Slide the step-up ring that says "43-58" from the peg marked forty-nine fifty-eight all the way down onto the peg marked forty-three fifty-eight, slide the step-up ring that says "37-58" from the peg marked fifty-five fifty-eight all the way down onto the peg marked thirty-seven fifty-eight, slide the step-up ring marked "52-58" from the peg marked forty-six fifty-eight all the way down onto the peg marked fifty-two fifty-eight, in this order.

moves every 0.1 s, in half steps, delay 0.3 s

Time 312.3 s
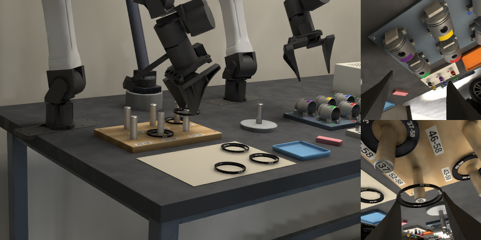C514 R508573576549585521464498593059 L590560636529587461594467496075

R513516498
hold
hold
R506500501
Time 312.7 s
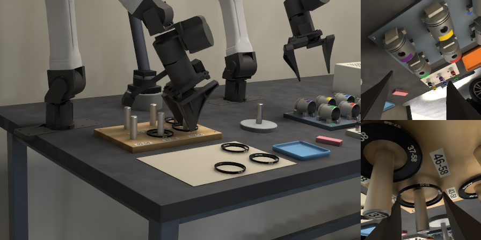C514 R507582576549585521464498593059 L590560636529587461594467496075

R504500501500498498516
hold
hold
R502498502
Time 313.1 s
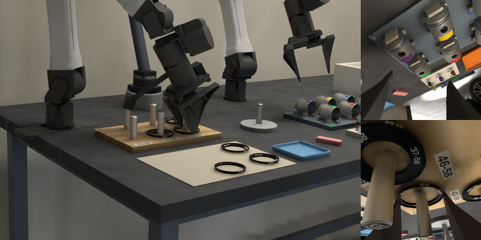C514 R508582576550584520465498593059 L590560636529587461594467496075

R500494502502500500500
R493484503501500504500
R487472504503500507500
R481456504504500509500
R476444505504500511500
R474434507504498511500
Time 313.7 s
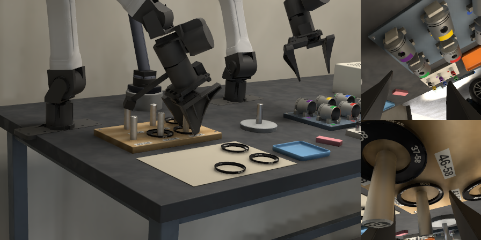C514 R509582576550584520464499593075 L590560636529587461594467496075

R468424508
R451416502504496513500
R433410497504494513500
R424418491504494511500
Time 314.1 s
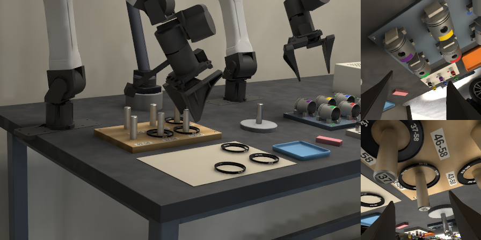C514 R509573576550584520465498594075 L590560636529587461594467496075

R425432489504494509500
R437452489505494507500
R456466493503496505500
R472480498502496502500
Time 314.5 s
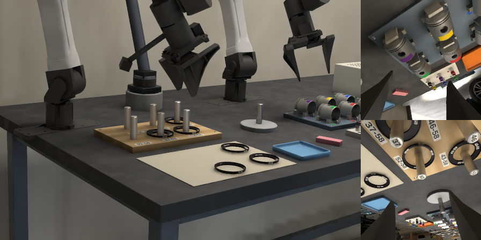C514 R505559573551584520465499594075 L590560636529587461594467496075

hold
hold
hold
R497498504
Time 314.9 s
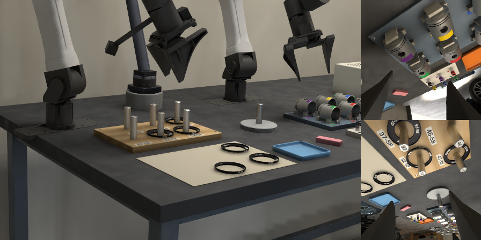C514 R498552571550585520465499594075 L590560636529587461594467496075

hold
hold
hold
hold
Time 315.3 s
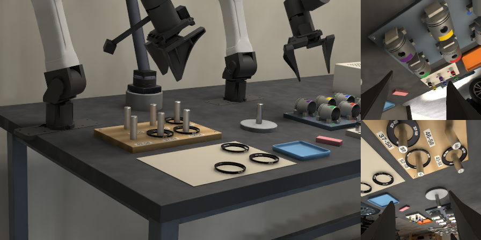C514 R497552571549585520464499593075 L590560636529587461594467496075

hold
hold
hold
hold
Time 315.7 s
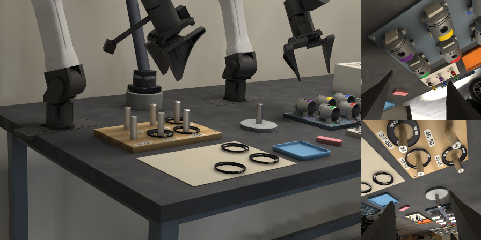C514 R497552571549585520464499593075 L590560636529587461594467496075

hold
hold
hold
hold
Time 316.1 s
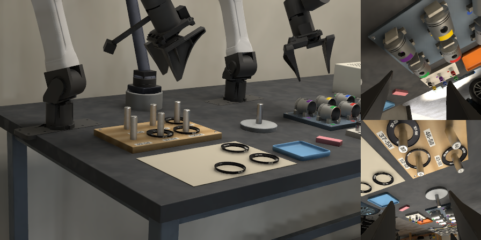C514 R497552571549585520464499593075 L590560636529587461594467496075

done
